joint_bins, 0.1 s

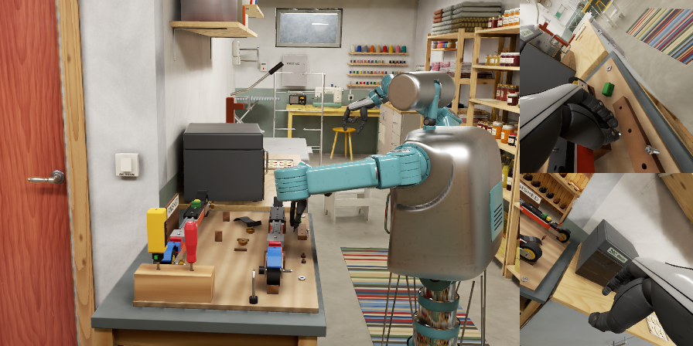R joints 123 75 -78 118 90 -78 31, 460 -308 1217, 17 5 -98, 95 26 18, 21, tips 15 22 125, 15 72 126, 6 44 74. L joints 88 43 -94 117 55 -54 32, 478 92 929, 9 8 -99, -65 76 0, 2, tips 15 -38 124, 24 -55 126, 7 -56 125. Torso joints 300. Base. Camera -410 1676 1495, 54 -82 -21, -84 -55 1

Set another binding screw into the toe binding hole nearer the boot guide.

128 128 128 128 128 128 128 57 128 128 128 128 128 128 128 128 128 130 128 129 129 131 127 127 0 128 128 128 128 128 128 128 128 128 128 128 128 128
